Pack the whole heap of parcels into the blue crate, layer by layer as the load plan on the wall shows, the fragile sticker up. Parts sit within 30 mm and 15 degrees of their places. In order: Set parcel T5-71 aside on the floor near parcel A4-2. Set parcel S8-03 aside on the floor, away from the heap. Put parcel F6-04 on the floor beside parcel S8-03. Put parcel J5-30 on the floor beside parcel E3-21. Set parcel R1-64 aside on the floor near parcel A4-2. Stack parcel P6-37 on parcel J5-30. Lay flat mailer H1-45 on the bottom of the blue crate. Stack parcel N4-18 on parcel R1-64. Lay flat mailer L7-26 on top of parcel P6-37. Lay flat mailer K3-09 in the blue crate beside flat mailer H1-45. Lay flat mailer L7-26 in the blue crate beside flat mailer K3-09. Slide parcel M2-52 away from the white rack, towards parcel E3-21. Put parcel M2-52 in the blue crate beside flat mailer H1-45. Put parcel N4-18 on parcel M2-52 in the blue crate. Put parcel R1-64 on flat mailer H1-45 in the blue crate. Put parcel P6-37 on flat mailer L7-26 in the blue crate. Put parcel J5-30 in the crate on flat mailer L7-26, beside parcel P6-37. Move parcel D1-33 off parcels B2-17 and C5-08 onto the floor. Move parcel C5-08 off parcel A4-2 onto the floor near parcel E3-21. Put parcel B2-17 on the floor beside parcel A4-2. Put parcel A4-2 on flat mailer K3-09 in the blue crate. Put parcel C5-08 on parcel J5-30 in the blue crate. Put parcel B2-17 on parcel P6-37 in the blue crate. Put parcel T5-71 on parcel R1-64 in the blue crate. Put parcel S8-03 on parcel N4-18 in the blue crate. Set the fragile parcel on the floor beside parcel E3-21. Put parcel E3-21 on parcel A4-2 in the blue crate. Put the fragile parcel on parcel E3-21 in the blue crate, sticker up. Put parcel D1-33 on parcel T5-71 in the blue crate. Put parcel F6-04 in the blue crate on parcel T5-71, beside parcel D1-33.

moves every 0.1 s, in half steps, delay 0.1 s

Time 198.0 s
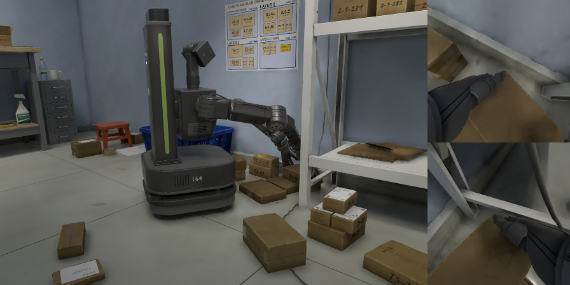C513 R627638669504577563563547439022t555576572i527608593m505612600r483606596l462593580e570553607 L616635687558563448503435424024t557425573i527392592m505385598r482385589l462406580e535555723

Rt496502499i499494503 Li499509506m499509505r500503501l501507504
Rt497502499i499496502m500494503l501496503 Lm499509505r500503501
R495498510t505497502i500499500m500504497r499503498l500498501 Li499509505m500509505r500505503l501507504
Rt505497502m500505497 Li499507504r501508505
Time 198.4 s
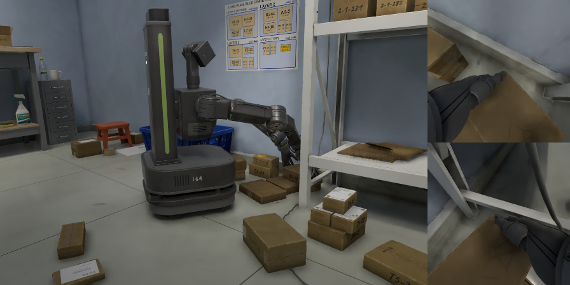C513 R627638669504578563563547438018t551578571i526606593m505610602r483604596l462592581e570553607 L616635688557564449504436423022t557425573i527393594m505387600r482390592l462408581e535555723

Rt505496502i500499501m500505497r500503498l501497502 Li499505503m500507504l501505503
Ri500497503m500502499 Lt501501500i500500499m500498499r500501500l500501501
R496494508m500499500l502494504 L501492489l500501501
R496482508i500495504r500499501l502493505 L501478491m499498499
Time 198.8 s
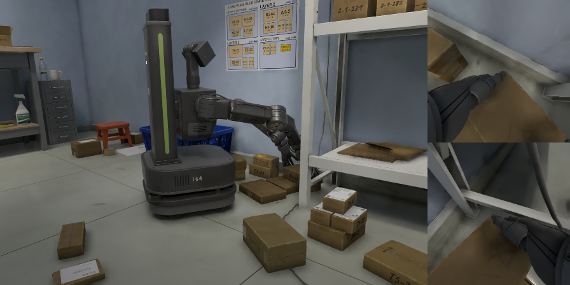C513 R627638670504578563563547439026t557574573i526609592m505615599r483608594l461593580e570553607 L616635687557564449503436423023t557425573i527393593m505386599r483393594l462408581e535555723

R496466508i500495504m500499501l502493505 L502462493i499502502m499501500r500502502l501504503
R496446508i500494503l502493505 L502444493i499503503l501505503
R496434508l502493505 L501432491i500504504m500503501r501504503l501506504
R496426508l502493505 L501424491i500505504m500503502l501507505
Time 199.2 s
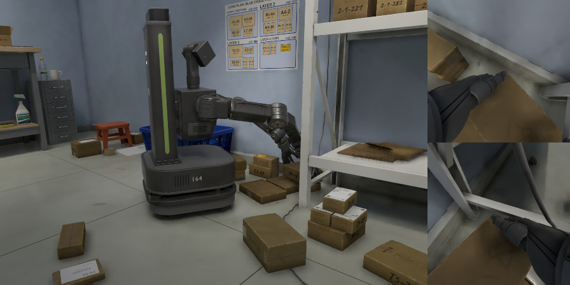C513 R627633670504577563563547439024t557573573i526607594m505614599r483607595l462592581e571550606 L616630687557564449503436424026t557426573i526391592m504384598r482390593l462406580e535552724

R496424508i501495503l502492505 L501422491i500506504m500503502r501505504l501508505
R496426508 L503424491i500506504m500503502r501505504l501508505
R490434508i501495503 L499432490i500507504m500504503r501506504l502509505
R473454507l502492505 L480452490l502509505
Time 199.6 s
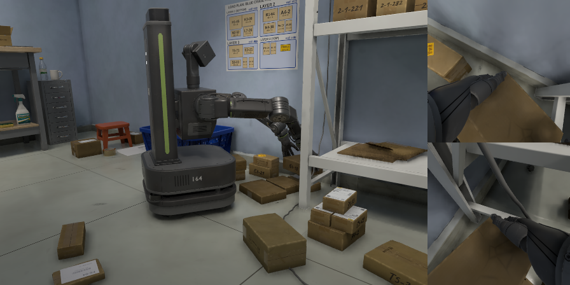C513 R627623669504577563563547438024t557573573i527606594m505614600r483607595l462591582e572543602 L616619688557564449504436423024t557426573i527392593m504386598r483392594l462407581e535545728

R456472508 L462470487i499507504r501506503l502509505
R451482506505498503500l502491505 L458482489m500503502l501509505
R456480502510496505500e499476473 L464484487
R470468498518492511500i500494503 L477478489l501509505
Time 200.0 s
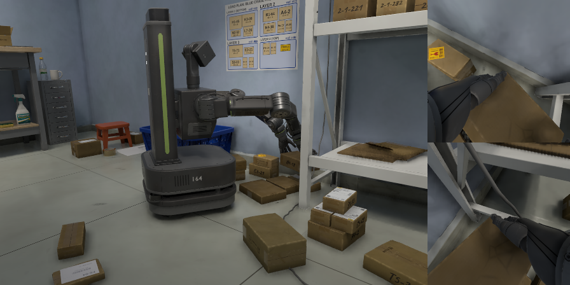C513 R622618669503577563564547439024t557573573i527606594m505613600r483607595l462591582e572538599 L611615688557564449503436423023t558426573i527394594m505387600r483393595l462409581e533541732

R483456493526490514500l502491505 L490468489
R494442494529490516500i500494504 L497458491i500506503l502509505e497474503
R496436495523492513500i500493505l502490505 L499448490
R491428499518492509500 L493436485497496499500m501501501
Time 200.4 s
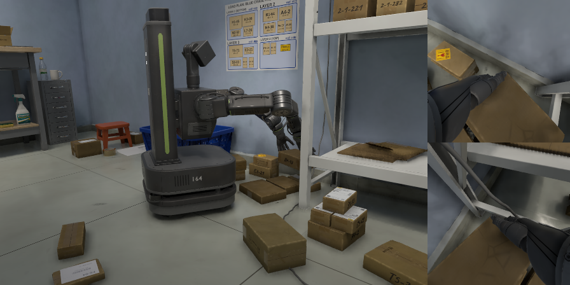C513 R619612667495570571563558448025t557573573i527608593m505614600r483607595l462591582e572535591 L609611687557564449504436423022t557426573i526395594m504388600r483394595l462410582e532538734

R480428498510488505500i500492505 L480434479497490499500
R463442491508478504500 L455444467497480497500m501501500
R444460485505468503500 L430460454495468497500m500501500r501503502
R430474479503458503500 L409474442497460497500
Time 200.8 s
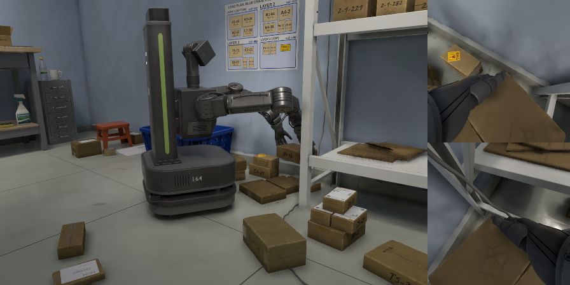C513 R617602665488567574565561455024t557573573i527607594m505614600r483607595l462590582e571531585 L605602685560565453508436423022t558426573i527395594m505388600r483395595l462410582e531531735

R418480477503452501500i499492504 L398480435497454497500e511476471
R414482476503450501500 L392482431497450497500i499504503m501500500r501502502e517474456
R410484477503448501500i499491504 L391482427497448497500m500499500e522454434
R408484478503448503500 L392482429497448497500e523434410
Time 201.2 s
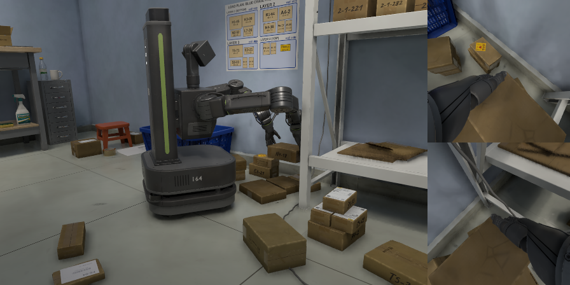C513 R605599661471567569574561471024t557573573i526606593m505614600r483607595l462590582e568530575 L589599677569564468526436428022t558426573i526394594m505387600r483394596l462410582e532527732

R406484479503448503500 L394482428497448497500l502508505e521422392
R404484479503448503500i500492505 L395484432499448496500i500506504m500501500r501503502e516428385
R404484479503446503500 L397484433499446496500e517466399
R403484480501446504500 L399484433499446496500i500507504r501504502e517494412
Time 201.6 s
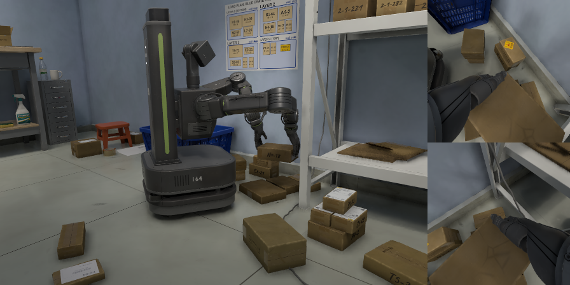C513 R592597656454567559579561492024t557573573i527606593m505614600r483607595l462590582e565530567 L572597667576564487544436437024t558426573i526393593m505386599r483393595l462409582e535516718

R403486482501448504500i500491506 L402484434499446496500m500501501l502509505e512498411
R404486484501450504500l501492505 L406484434499448496500r501504501e505488403
R408486484501452504500i499490506 L414486440499452496500i500507504l502510505e498478406
R422488486501460504500 L433488451499462496500e495478422
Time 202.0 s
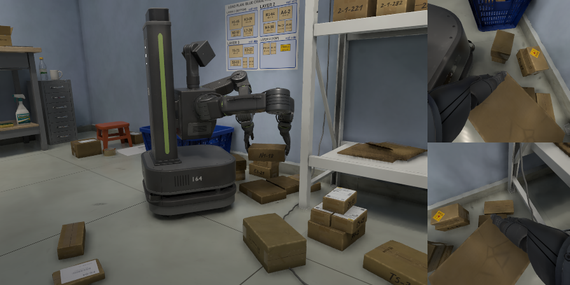C513 R578595653440567544578561513024t557573573i527607594m505614599r483607595l462590582e563530562 L556595658576564509559436451023t558426573i526394594m505387599r483394595l462410582e537514704

R440492491499470504500 L454492465499472496500e494484443
R458496495 L477494480499482496500r501502502
hold
Ri500489505l502491504
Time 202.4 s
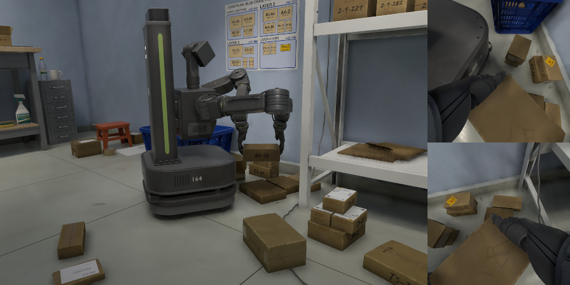C513 R571594651434567535575561525024t557573573i526607594m505614599r483607595l462590583e561530559 L548594653574564519566436460023t558426573i526394594m505387600r483394595l462410582e536511694

Ll503509504
hold
R490500501501500504500 Lr500502501
hold
Rl502492504
Rl502493504 Ll502509505 B499499499
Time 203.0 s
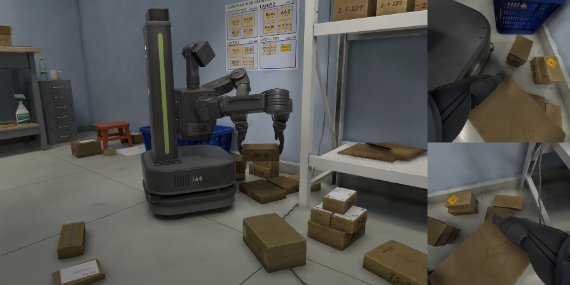C513 R570594651434567534575561526024t557573573i526606594m505614600r483607595l462589583e561530559 L547594653574565520566436461023t558426573i527394594m505387600r483394595l463410582e536511693

Lm500500499 B496495491
Ri499489506 B491487478
Rl501493504 B484478462
Lr500501502 B478470449
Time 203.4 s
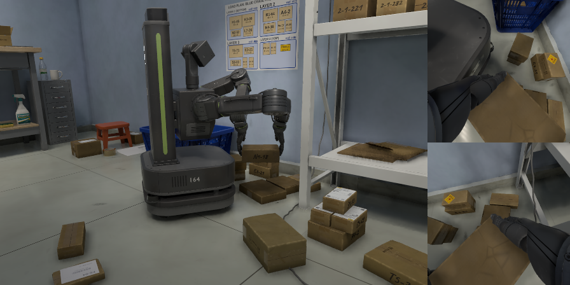C513 R569594642435567537576561523024t557573573i527606593m505614600r483607595l463590582e558530554 L546594645575565517565436459023t558426573i527394594m505387599r483394595l462410582e536511688

Li499507503m500500501l502509505 B472464438
B469460431
Lr500502501 B467458426
B466457425
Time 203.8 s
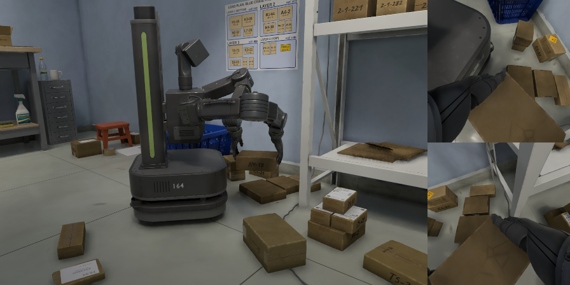C513 R560594605443566548579561509024t557573573i526606594m505614600r483607595l462590582e535530522 L538594612576564503556436447023t558426573i526394593m505387599r483393596l462410582e536511659

Ri500488507 Li500507504r500501500 B467458427
Lr500502500 B470462433
B474467442
Li500507505l502509506 B480473454
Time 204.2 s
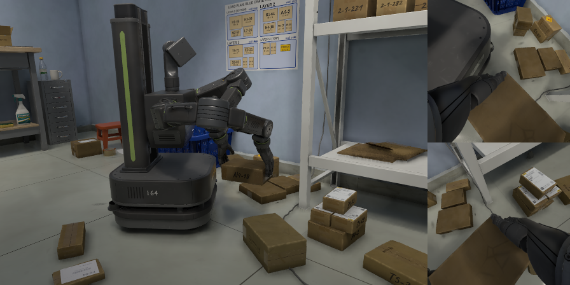C513 R542594566454566559579561492024t557573573i527606594m505614600r483607595l462590582e499530490 L522594578575564487544436437023t558426573i526394593m505387599r483393595l462410582e530511623

Ri499488506 B486481468
B493490483
Ll503509505
hold
